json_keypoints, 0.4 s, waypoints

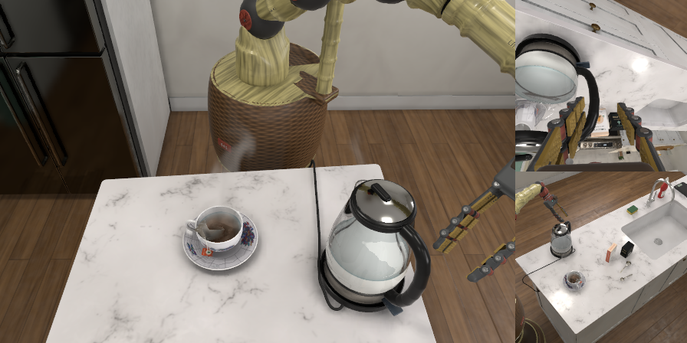R 329 745 214, 64 -18 -75, 34 94 7, 54. Camera 833 767 788, -51 -49 -71, -70 72 0
{"arm": {"points": [252.7, 766.2, 304.3, 316.7, 710.4, 211.8, 341.8, 779.3, 216.9]}}

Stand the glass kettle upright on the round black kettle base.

{"arm": {"points": [242.1, 781.8, 325.9, 291.3, 736.5, 219.7, 315.2, 805.7, 226.7]}}
